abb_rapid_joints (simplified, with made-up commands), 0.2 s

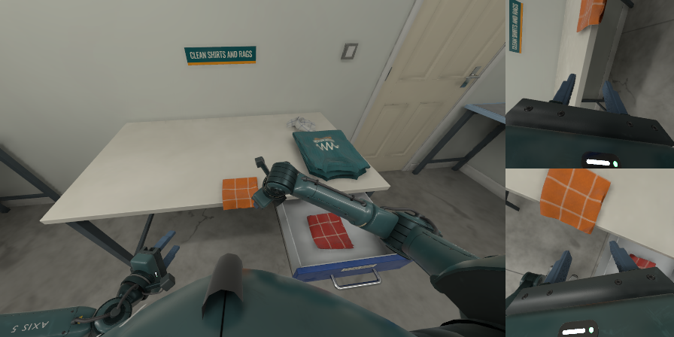R joints 41 30 -58 115 31 -93 28, 459 -96 911, 43 7 -90, 53 -82 19, 71. L joints 45 65 -114 121 -57 -59 37, 372 213 846, 89 -28 -36, -38 -1 -93, 51. Torso joints 446. Base. Head -7 43. Camera 111 -11 1380, 73 -9 -68, -12 -99 0
T_ROB_R: MoveAbsJ [41.4,30.0,-58.1,114.6,31.1,-92.9,27.7], v10, fine, tool0;
T_ROB_R: g_MoveTo 71.3;
T_ROB_L: MoveAbsJ [45.4,64.7,-114.3,121.4,-56.9,-58.6,37.3], v10, fine, tool0;
T_ROB_L: g_MoveTo 50.6;
Set_torso [446.4];
Set_base [0.0,0.0,0.0];
Set_head [-6.9,42.9];

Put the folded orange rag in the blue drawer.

T_ROB_R: MoveAbsJ [41.5,29.7,-58.1,114.2,31.1,-92.9,27.6], v100, fine, tool0;
T_ROB_L: MoveAbsJ [45.5,64.7,-114.2,121.2,-56.9,-58.3,37.5], v100, fine, tool0;
Set_base [-12.2,-13.8,0.0];
Set_head [-7.0,43.0];
